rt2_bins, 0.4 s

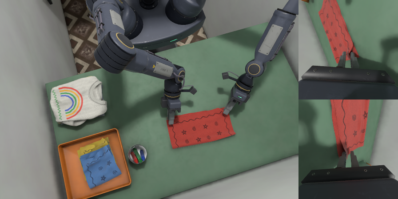R 530 -66 26, 68 -22 -70, 72 -2 70, 14. L 560 187 24, 50 -50 -71, -51 50 -70, 14. Base. Camera 653 -196 984, -24 7 -97, 29 96 0

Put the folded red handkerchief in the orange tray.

0 113 125 134 128 128 128 223 117 140 133 128 128 128 223 128 128 128
